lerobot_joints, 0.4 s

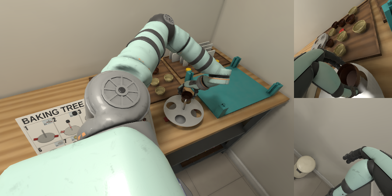R joints 5 90 26 92 -122 99 153, 402 -542 383, 0 0 -100, 100 0 0, 81, tips 13 -10 103, 18 89 104, 3 90 105. L joints 77 70 -104 92 -133 109 -51, 401 437 83, 0 1 -100, 56 -83 0, 52, tips 13 -8 105, 18 -72 106, 3 -72 106. Torso joints 363. Base. Head 67 48. Camera 37 71 611, 24 61 -75, 92 -39 -3
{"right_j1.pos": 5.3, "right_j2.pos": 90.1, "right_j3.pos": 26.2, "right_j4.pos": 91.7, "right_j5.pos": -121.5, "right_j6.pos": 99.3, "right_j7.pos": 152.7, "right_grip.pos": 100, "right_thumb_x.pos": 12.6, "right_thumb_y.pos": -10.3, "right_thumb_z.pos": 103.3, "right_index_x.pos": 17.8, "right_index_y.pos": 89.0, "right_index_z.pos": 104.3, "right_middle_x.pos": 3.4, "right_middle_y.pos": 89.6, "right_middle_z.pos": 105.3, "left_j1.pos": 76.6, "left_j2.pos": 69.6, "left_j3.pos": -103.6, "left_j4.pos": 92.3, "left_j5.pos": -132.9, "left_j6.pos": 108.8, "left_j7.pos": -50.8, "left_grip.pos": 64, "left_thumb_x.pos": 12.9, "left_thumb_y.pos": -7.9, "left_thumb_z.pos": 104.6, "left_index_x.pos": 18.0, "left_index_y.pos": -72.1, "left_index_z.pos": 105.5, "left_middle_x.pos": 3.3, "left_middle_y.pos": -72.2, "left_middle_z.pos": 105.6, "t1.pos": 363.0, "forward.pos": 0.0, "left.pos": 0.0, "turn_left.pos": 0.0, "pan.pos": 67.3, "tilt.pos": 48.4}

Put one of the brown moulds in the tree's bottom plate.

{"right_j1.pos": 5.3, "right_j2.pos": 90.0, "right_j3.pos": 26.2, "right_j4.pos": 91.7, "right_j5.pos": -121.5, "right_j6.pos": 99.3, "right_j7.pos": 152.7, "right_grip.pos": 100, "right_thumb_x.pos": 12.6, "right_thumb_y.pos": -10.3, "right_thumb_z.pos": 103.3, "right_index_x.pos": 17.8, "right_index_y.pos": 89.0, "right_index_z.pos": 104.3, "right_middle_x.pos": 3.4, "right_middle_y.pos": 89.6, "right_middle_z.pos": 105.3, "left_j1.pos": 76.2, "left_j2.pos": 69.5, "left_j3.pos": -103.4, "left_j4.pos": 92.2, "left_j5.pos": -132.7, "left_j6.pos": 108.5, "left_j7.pos": -50.6, "left_grip.pos": 45, "left_thumb_x.pos": 13.7, "left_thumb_y.pos": -15.0, "left_thumb_z.pos": 104.3, "left_index_x.pos": 17.8, "left_index_y.pos": -67.8, "left_index_z.pos": 105.5, "left_middle_x.pos": 3.4, "left_middle_y.pos": -68.7, "left_middle_z.pos": 105.4, "t1.pos": 363.0, "forward.pos": 0.0, "left.pos": 0.0, "turn_left.pos": 0.0, "pan.pos": 67.3, "tilt.pos": 48.4}
